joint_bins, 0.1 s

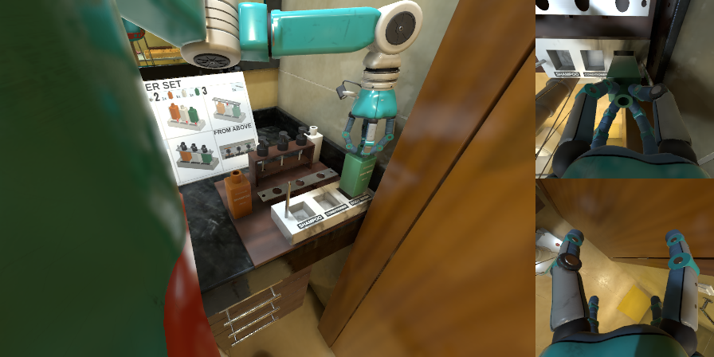R joints 85 140 -38 128 -52 87 -63, 236 -437 626, 56 -3 -83, -7 -100 -1, 126, tips 0 -73 123, 72 0 123, 0 72 123, -72 0 123. L joints 46 45 -43 81 68 -89 -105, 511 297 177, 1 -10 -99, 75 65 -6, 17, tips 0 16 123, 19 0 123, 0 -15 122, -14 0 122. Torso joints 601. Base. Head 58 38. Camera 121 73 407, 42 67 -62, 85 -53 0

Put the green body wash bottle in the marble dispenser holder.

128 128 128 128 128 128 128 255 128 128 128 128 128 128 128 128 128 128 128 128 129 127 126 127 125 128 129 5 128 128 128 128 128 128 128 128 128 128 128 128 128 128 128 128 128 128
